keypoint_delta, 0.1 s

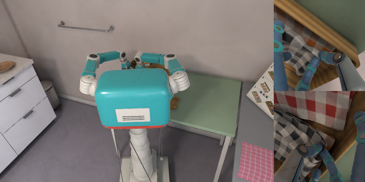R -48 1038 1537, 2 96 28, -67 22 -70, 0, tips 0 -3 122, 77 0 121, 0 8 123, -77 0 121. L -161 1036 1584, 22 96 18, -55 28 -79, 0, tips 0 7 123, 78 0 121, 0 -6 123, -77 0 121. Base. Camera 1095, -6 62 78, 100 9 0

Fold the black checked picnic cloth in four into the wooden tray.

R500500500513495514487504486t500484501i516500490m500510499r484500490 L500500500489505485511495516t500512500i515500491m500488500r485500491 B500500500
